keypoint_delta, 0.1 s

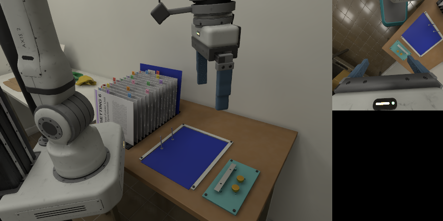R 74 173 378, 0 100 0, -13 0 99, 110. Base. Camera 609, -4 49 87, 100 8 0

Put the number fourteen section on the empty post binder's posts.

R514508529490502546507498467 B500500500
